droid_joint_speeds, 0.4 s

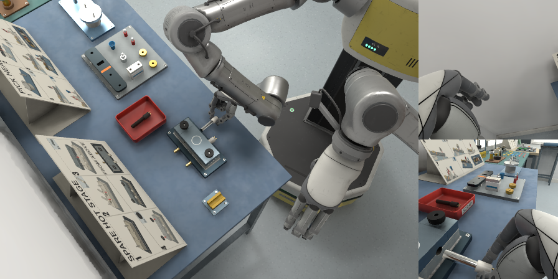R joints 76 56 -118 128 -132 99 39, 400 -375 32, 50 -16 -85, -30 -95 0, 2, tips 16 37 133, 17 61 135, 7 49 68, -11 47 60. L joints 95 24 -48 90 59 -109 73, 673 -54 492, 0 0 -100, -100 0 0, 104, tips 9 10 133, 25 -112 135, 7 -113 135, -11 -113 131. Torso joints 741. Camera 968 -124 1280, -36 -17 -92, -48 88 3

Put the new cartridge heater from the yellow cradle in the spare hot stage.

[0.02, 0.02, 0.00, -0.04, 0.00, -0.04, -0.06, 1.00, 0.000, 0.000, 0.000, 0.000, 0.000, 0.000, 0.000, 0.000, 0.000, 0.000, 0.000, 0.000, 0.00, 0.00, 0.00, 0.00, 0.00, 0.00, 0.00, 0.00, 0.000, 0.000, 0.000, 0.000, 0.000, 0.000, 0.000, 0.000, 0.000, 0.000, 0.000, 0.000, 0.000]
